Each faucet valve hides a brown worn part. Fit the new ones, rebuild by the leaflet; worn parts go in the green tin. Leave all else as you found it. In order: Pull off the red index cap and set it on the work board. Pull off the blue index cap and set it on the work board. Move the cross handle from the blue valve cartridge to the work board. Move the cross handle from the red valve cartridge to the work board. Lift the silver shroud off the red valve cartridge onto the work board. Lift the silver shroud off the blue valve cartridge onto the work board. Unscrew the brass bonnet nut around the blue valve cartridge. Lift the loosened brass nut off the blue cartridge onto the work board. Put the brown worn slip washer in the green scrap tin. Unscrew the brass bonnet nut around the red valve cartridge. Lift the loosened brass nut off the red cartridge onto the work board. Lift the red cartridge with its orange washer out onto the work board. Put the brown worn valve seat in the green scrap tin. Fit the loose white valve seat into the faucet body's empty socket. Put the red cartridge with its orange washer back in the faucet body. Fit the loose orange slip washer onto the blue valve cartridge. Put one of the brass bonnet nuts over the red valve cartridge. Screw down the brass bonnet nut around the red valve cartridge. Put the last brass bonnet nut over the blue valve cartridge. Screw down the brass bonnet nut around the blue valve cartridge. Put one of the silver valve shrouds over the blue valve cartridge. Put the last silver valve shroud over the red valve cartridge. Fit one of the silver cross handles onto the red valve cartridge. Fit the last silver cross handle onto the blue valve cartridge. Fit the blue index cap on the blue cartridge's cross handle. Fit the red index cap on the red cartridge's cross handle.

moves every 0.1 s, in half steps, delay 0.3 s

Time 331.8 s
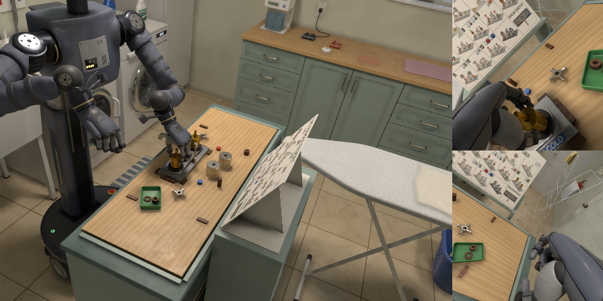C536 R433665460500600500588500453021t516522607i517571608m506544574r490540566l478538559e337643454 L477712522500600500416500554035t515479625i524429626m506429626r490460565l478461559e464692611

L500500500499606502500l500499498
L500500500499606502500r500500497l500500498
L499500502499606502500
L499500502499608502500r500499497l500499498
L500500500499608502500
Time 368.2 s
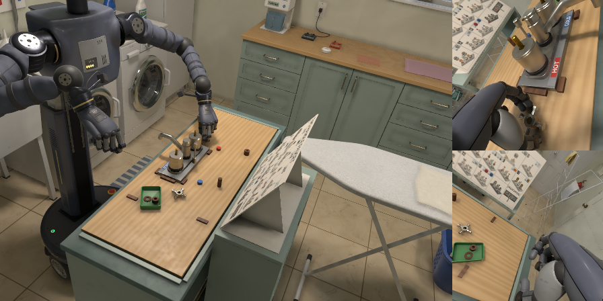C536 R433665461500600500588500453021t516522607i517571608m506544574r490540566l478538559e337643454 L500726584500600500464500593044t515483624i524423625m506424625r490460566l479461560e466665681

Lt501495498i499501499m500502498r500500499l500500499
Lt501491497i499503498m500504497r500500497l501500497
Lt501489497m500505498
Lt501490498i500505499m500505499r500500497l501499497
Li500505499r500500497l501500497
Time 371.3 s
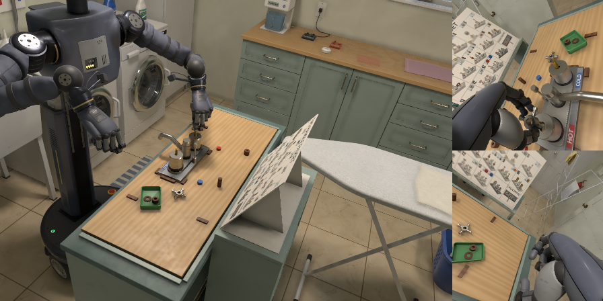C536 R433665461500600500588500453021t516522607i517571608m506544574r490540566l478538559e337643454 L492696556500600500464500593027t515475624i524433626m506433625r490457556l478459551e479671655

L500526500
L502528501t501493498
L500528500t502492498
L501520498t501492498i499502499m500502499
L501512498t500494499i499502499m500502499
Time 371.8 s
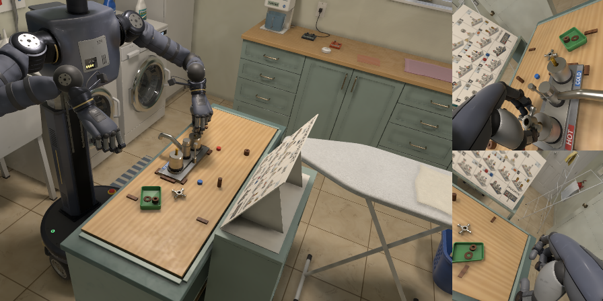C536 R433665461500600500588500453021t516522607i517571608m506544574r490540566l478538559e337643454 L492700555500600500464500593025t515474624i524434625m506434625r490457556l478459551e478673655

hold
Lt500494499i500503500m500503500
Lt500494499i500503500m500503500
Lt500494499i500503500m500503500
L500500497t500493499i500503500m500503500
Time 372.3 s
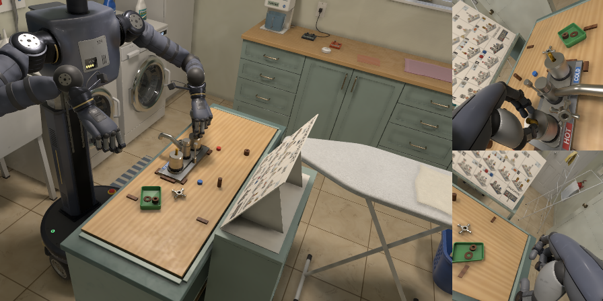C536 R433664461500600500588500453021t516522607i517571608m506544574r490540566l478538559e337643454 L492704555500600500464500593016t516468623i523438624m506438623r490457556l478459551e477674656

hold
Lt500492498i500502499m500503499
Lt501492498i500502500
Li500502500m500502500
hold
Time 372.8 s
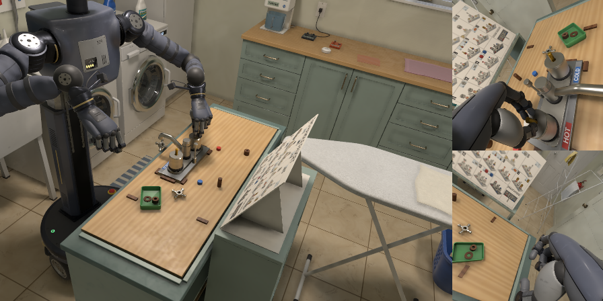C536 R433664461500600500588500453021t516522607i517571608m506544574r490540566l478538559e337643454 L492704556500600500464500593009t515467623i523442624m506442623r490457556l478459551e477674656

Lt499502501i501496501m500495502r500503510l501502508
Li501495501m500495502
Lt499502501
Lr500500502
Lr500500501l500500501
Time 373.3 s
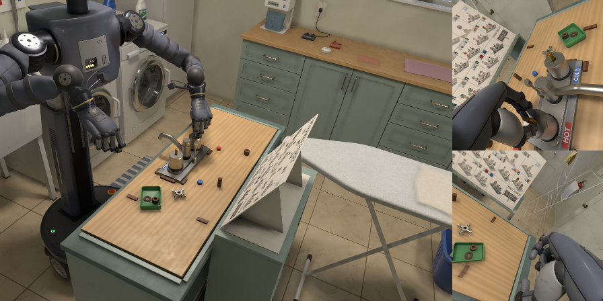C536 R433665461500600500588500453021t516522607i517571608m506544574r490540566l478538559e337643454 L492704555500600500464500593013t515468624i524440625m506440625r490460563l479461557e477674656

L500498500t500501500i500497500m500497500
L500484500t500511500i500489500m500489500
L500468500t500519500i500483500m500483500
L500458503t500515500
L504456505t500506499
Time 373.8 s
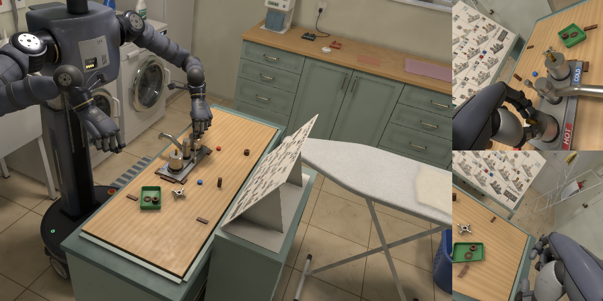C536 R433665461500600500588500453021t516522607i517571608m506544574r490540566l478538559e337643454 L493704555500600500464500593018t515470625i524437625m506437625r490460566l479461560e477674656

L507456518
L514456531
L516468538
L514484534
L508494519
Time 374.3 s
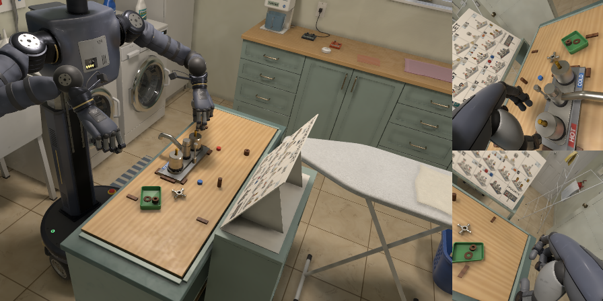C536 R433665460500600500588500453021t516522607i517571608m506544574r490540566l478538559e337643454 L494691559500600500464500593048t515485624i524421625m506422625r490460566l479461560e480669657

L502500507
hold
L500500500
L502498501
L508486509500494500500
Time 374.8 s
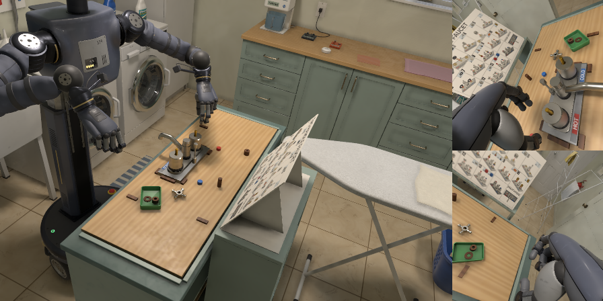C536 R433665461500600500588500453021t516522607i517571608m506544574r490540566l478538559e337643454 L496689563500600500464500593048t515485624i524421625m506421625r490460566l479461560e479666662

L521472519500488500500
L540466536500484500500
L558470552500482500500
L571478565500484500500
L573486569500486500500
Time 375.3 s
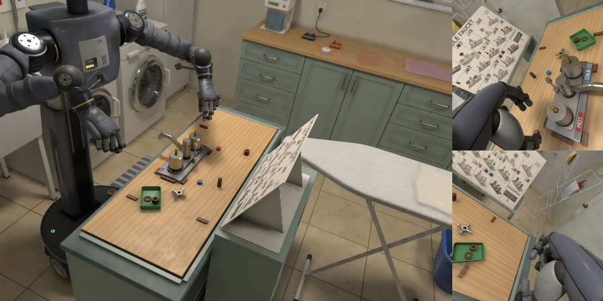C536 R433665460500600500588500453021t516522607i517571608m506544574r490540566l478538559e337643454 L500685567500600500458500591048t515485624i524421625m506421625r490460566l479461560e479663664

L575492570500486500500
L576498569500486500500
L576502569501488498500e487470533
L574504568501488498500
L576508569500488500500
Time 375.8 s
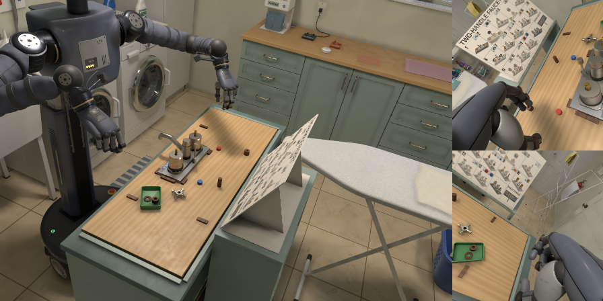C536 R433665461500600500588500453021t516522607i517571608m506544574r490540566l478538559e337643454 L520681585499600499445500584048t515485624i524421625m506421625r490460566l479461560e476656675

L573514569500486500500
L573520566500486500500
L571526565501484498500
L558536552501482498500
L541542539501482498500
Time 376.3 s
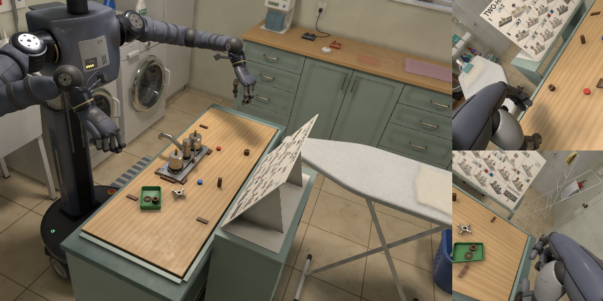C536 R433665461500600500588500453021t516522607i517571608m506544574r490540566l478538559e337643454 L538683601500600500437500578048t515485624i524421625m506421625r490460566l479461560e474652680

L521532522500488500500
hold
hold
hold
hold
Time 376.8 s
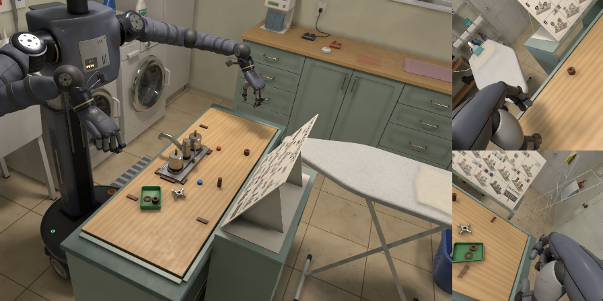C536 R433665461500600500588500453021t516522607i517571608m506544574r490540566l478538559e337643454 L549692612499600500427500569048t515485624i524421625m506421625r490460566l479461560e473653681

hold
L487484507500506500500
L469468517500514500500
L443466534500516500500
L422474546500516500500
L410482551500516500500
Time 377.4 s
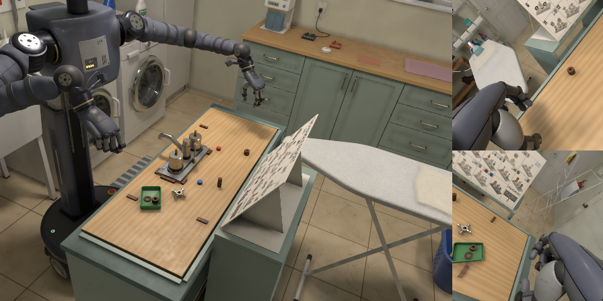C536 R433665460500600500588500453021t516522607i517571608m506544574r490540566l478538559e337643454 L547690613500600500429500571048t515485624i524421625m506421625r490460566l479461560e471650684

L406490549499516502500e432324549
L406498549499514502500e433346524
L408502553499510502500
L407506555499510502500
L406510556499512502500
